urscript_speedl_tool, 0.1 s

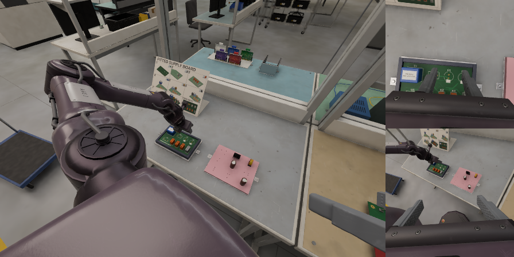R 210 210 57, -23 74 64, 97 22 9, 110. L -39 641 556, 22 90 37, 86 0 -51, 49. Base. Camera 742, 0 75 66, 100 0 0

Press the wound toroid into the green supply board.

speedl(in_tool([0.000, 0.000, 0.000, 0.00, 0.00, 0.00]), a=5) # right
rq_move(0) # right
speedl(in_tool([0.018, 0.270, 0.013, 0.00, 0.00, 0.00]), a=5) # left
rq_move(140) # left
set_base([0.000, 0.000, 0.00])
